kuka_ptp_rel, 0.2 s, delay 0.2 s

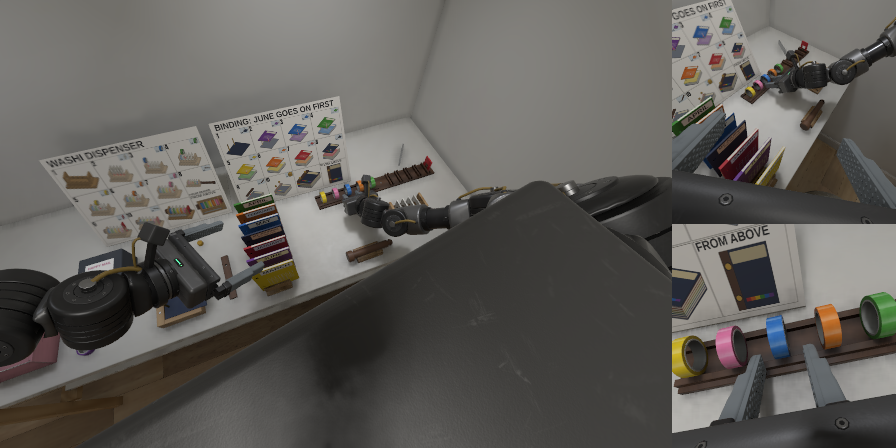R joints 21 40 -69 80 23 -38 -114, 562 -361 832, 78 -13 -61, -16 -99 0, 38. L joints 56 42 -74 142 -41 -35 -99, 378 26 1159, 29 -80 -53, -95 -30 -6, 110. Torso joints 928. Base. Camera 107 -34 1606, 43 -25 -87, -50 -87 0

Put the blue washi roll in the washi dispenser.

R: GRIP(0.0)
